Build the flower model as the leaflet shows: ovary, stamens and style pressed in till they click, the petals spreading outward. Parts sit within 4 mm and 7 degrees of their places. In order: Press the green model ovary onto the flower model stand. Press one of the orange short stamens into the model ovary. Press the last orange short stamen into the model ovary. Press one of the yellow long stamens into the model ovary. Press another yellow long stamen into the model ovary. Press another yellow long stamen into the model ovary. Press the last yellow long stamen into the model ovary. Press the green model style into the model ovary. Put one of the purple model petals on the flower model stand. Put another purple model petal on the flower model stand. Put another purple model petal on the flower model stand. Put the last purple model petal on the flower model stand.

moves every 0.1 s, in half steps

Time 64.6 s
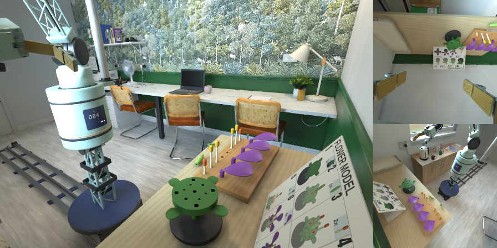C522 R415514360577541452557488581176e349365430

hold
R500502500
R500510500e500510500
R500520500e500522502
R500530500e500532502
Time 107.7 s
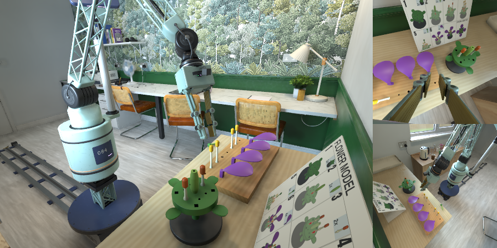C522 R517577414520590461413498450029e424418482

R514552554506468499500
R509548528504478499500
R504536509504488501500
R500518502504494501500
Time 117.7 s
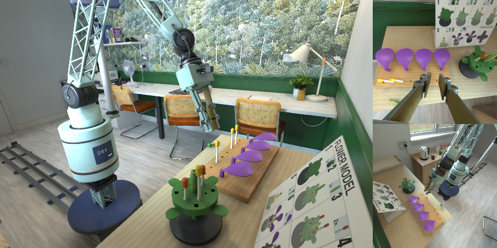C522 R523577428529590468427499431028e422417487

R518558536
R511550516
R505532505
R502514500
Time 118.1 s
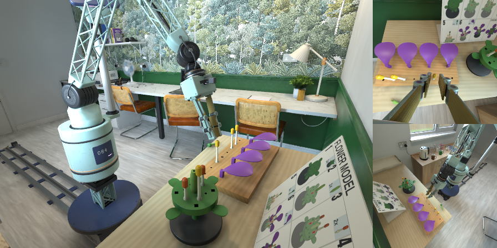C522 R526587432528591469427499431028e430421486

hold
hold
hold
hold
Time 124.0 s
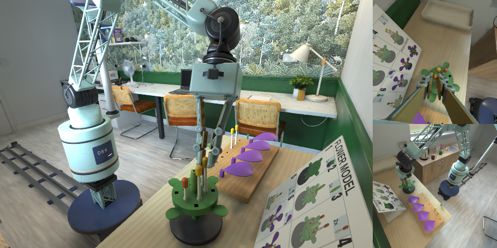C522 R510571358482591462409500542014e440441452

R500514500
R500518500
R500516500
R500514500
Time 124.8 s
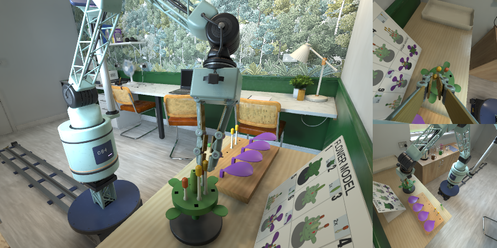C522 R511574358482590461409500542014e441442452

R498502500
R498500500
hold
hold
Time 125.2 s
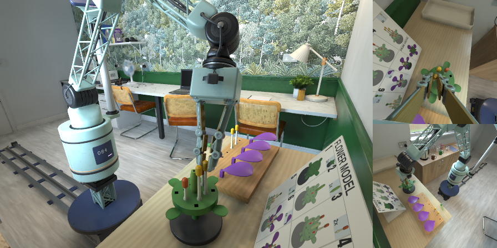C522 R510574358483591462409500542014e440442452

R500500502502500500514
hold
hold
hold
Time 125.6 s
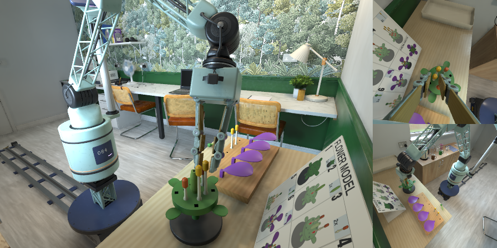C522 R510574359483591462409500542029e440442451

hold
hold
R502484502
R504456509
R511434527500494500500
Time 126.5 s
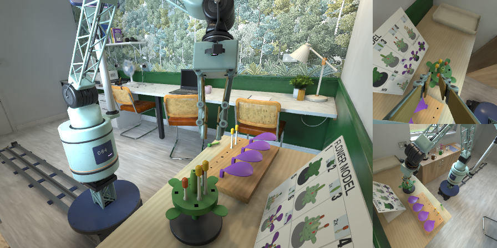C522 R515558372489591460404500528029e434430465

R535494604502466502500
R535500604502462500500
R535506602504462499500
R535510602504462499500
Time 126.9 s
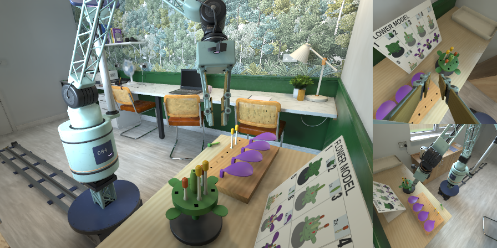C522 R523557394499590457400499501029e431423478

R535514602504460501500
R535518602504458499500
R538522601504458499500
R536524600504460499500
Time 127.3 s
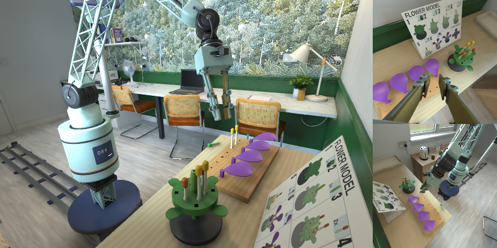C522 R532561420513590459406499467029e428420489

R536530600504460499500
R536534599504460499500
R537538597506462499500
R537544593506464499500
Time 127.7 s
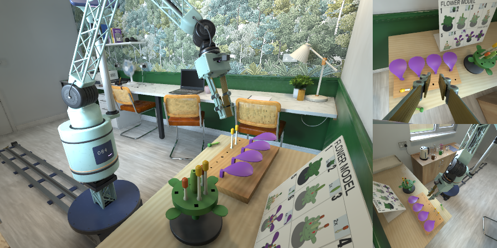C522 R540568441524590465419499442029e430419496

R538550589504464499500
R536558580504466499500
R531560563504472499500
R523558539504480499500
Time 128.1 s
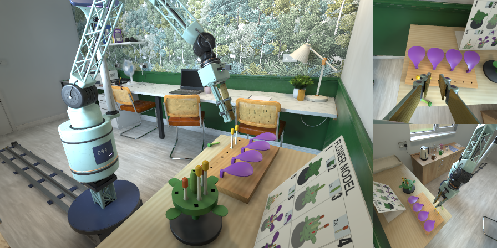C522 R547579459531591471435498424029e436422500

R515550517504484499500
R507534503504490499500
R502514498
R500504498
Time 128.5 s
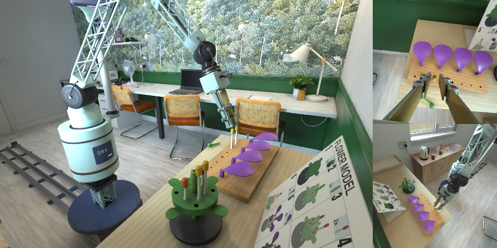C522 R549587461533591475441499419029e440425499

hold
hold
hold
R502516498
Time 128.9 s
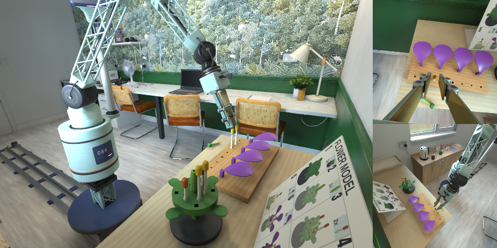C522 R549587461533591476441500419029e440425499

R505532495
R507538493
R505528495
R504522499
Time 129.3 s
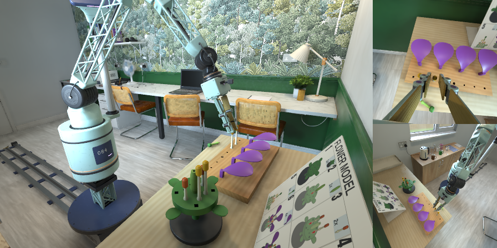C522 R550594460533591476441500419029e445429497

R504516499
R502508498
hold
hold
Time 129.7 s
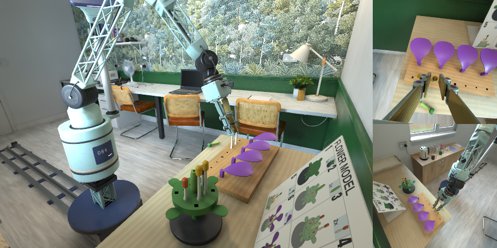C522 R551596459533591476441500419029e447430497

hold
R500500500500500500472
hold
hold
hold
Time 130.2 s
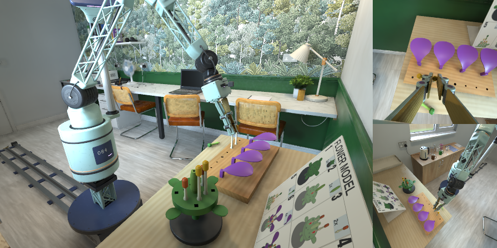C522 R551596459533591476441500419015e447430497

hold
hold
R500490500
R500470500
R493448493
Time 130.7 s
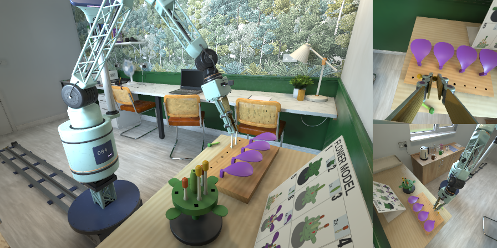C522 R551593459534591476441500419014e445429497

R484430475500502500500
R472426452500506500500
R462430434502508500500
R454442420500508502500
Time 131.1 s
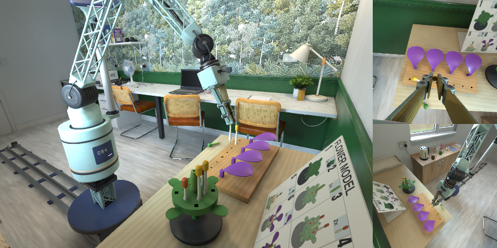C522 R545578450533591475438501421014e433421495

R451448413500510502500
R450454411498512502500
R448460409498510502500
R446464408498510502500
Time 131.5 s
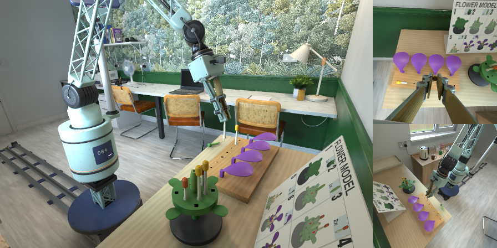C522 R535567431532591473433501426014e423416488

R444468408498512502500
R446470408498512502500
R447472406498512502500
R445476404498512502500
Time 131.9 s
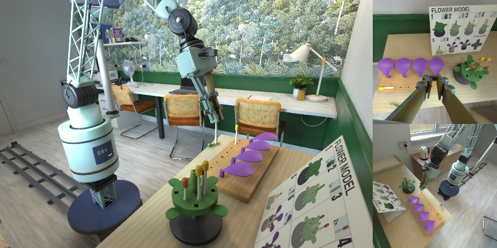C522 R523561411529591471427502431014e414414481

R445480404498512502500
R445482404498512502500
R445486404497512504500
R443490404495510503500
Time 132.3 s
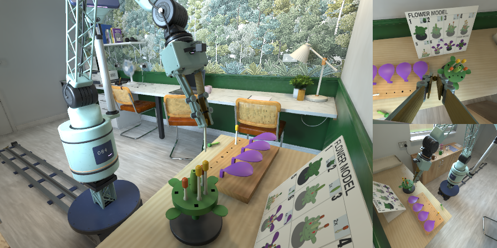C522 R510557390526591470422502437014e409414474

R445496404496510501500
R445506406496510501500
R446516408498510502500
R456528422498508502500
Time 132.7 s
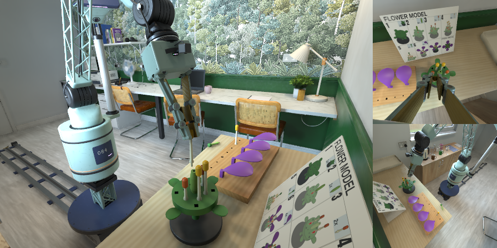C522 R499557369524592468418501442014e406416464

R468542445496506501500
R482550468496506501500
R494542489
R500526500
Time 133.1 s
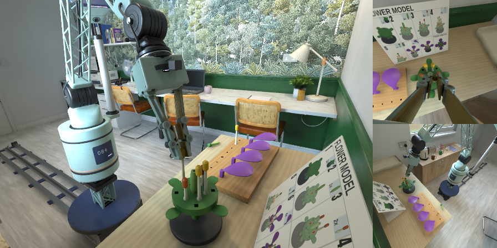C522 R494566361523591466416501445014e408419457

R502512502
hold
hold
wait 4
R500502502
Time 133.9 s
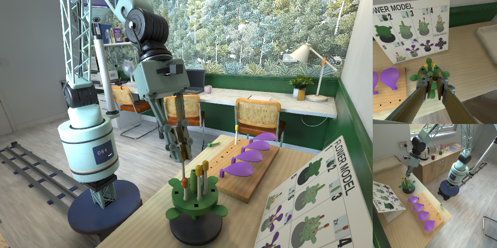C522 R494568361522591466416500445014e409420457

R500504502
R500504502
R500504500
R500508500
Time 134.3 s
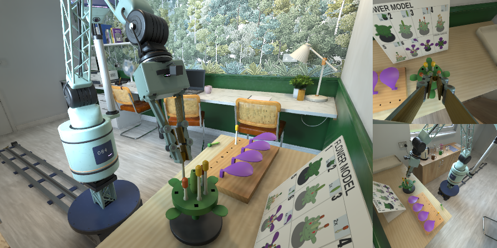C522 R494569362522591466416500445014e409420457

R500514500
hold
hold
hold
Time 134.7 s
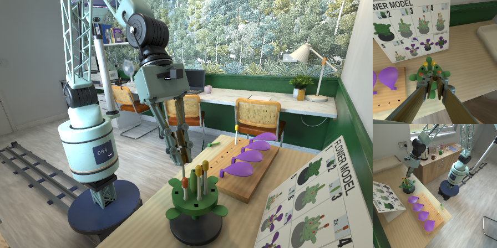C522 R494571362522591465416500445014e409420456

R500500500
R500502500
R500508500
R500514500
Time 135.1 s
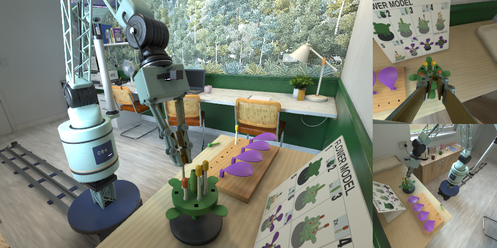C522 R494572362522591466416500445014e410421456

R500516500
R500514500
R500514500
R500518500500500500500
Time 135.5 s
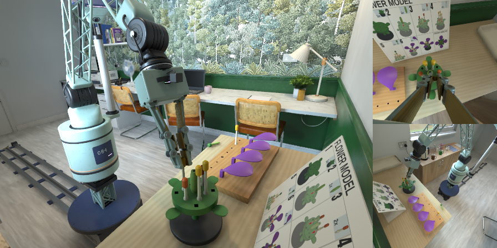C522 R494573362523591465416500446014e410421456

hold
hold
R502510500
R500502500
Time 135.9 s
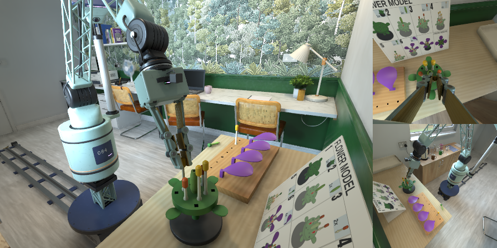C522 R494573362523591465416500445014e410421456

R500500500
hold
hold
R502500500500500500514
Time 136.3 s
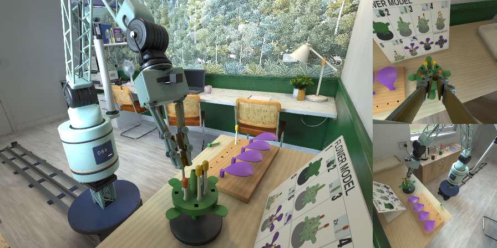C522 R494573362523591465416500446014e410421456

hold
hold
hold
R497484504
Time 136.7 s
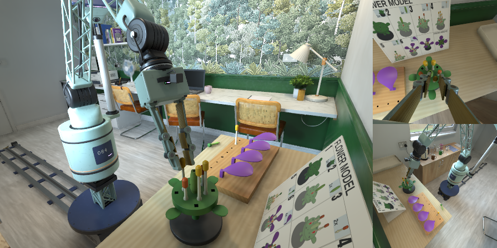C522 R494573362523591465416500445029e410421456

R494454509
R501432529500498500500
R515432558500494500500
R534448580500492502500
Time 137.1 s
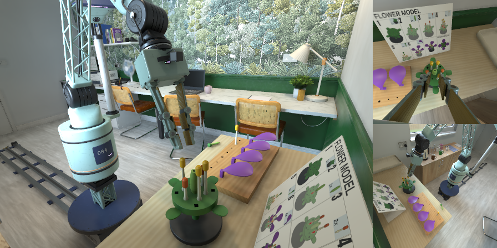C522 R496560370524591465418500443029e405415464

R543468594502492502500
R550488599502492500500
R552498600502490500500
R554500602502490500500
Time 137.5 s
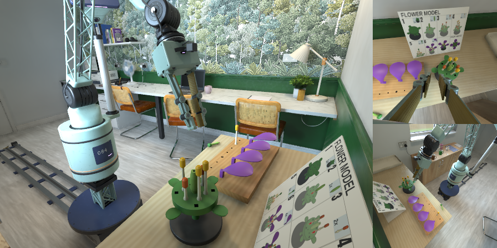C522 R506556392526591466422499438029e406412475

R554508600502488500500
R554512600504488499500
R557514598504488499500
R557516598504488499500
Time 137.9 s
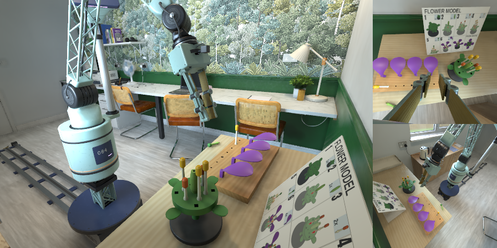C522 R518558413528591468427499432029e410411484

R557520598502488498500
R555522596502488498500
R557526598504486499500
R555528596504486499500
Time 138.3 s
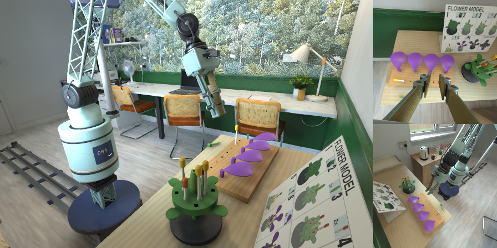C522 R531563434531591471433499426029e417413491

R557530594502488498500
R557534594502488498500
R556538592504488499500
R556542590504490499500
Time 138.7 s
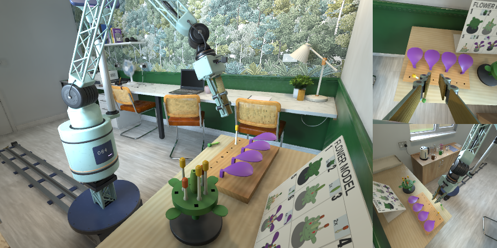C522 R543570455532591474439499421029e426417498

R557546586502490498500
R555554576502490498500
R545558562502490498500
R535556541503492496500
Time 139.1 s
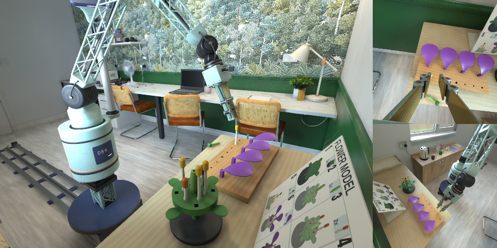C522 R554582470533591475444498417029e439424504

R523548519503494496500
R509532504
R504516499
hold
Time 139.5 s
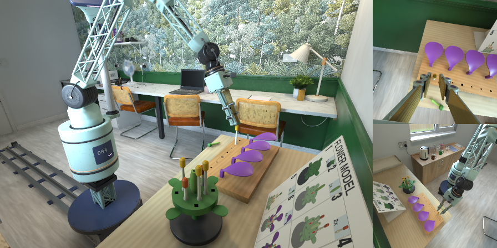C522 R556588471535591477445500416029e444427504

R498500500
hold
hold
hold
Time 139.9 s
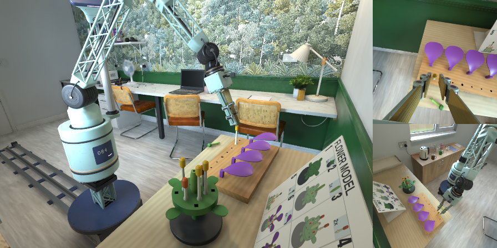C522 R556588471535591477445500416029e444427503

R504516499
R507530495
R509536494
R505528495
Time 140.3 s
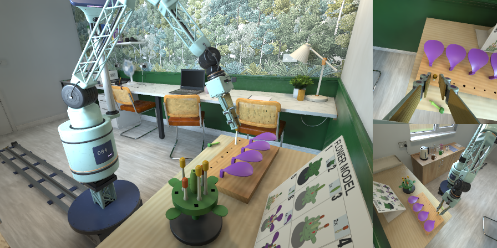C522 R557593470535591477445500416029e447430502

R505522497
R502518498
hold
hold
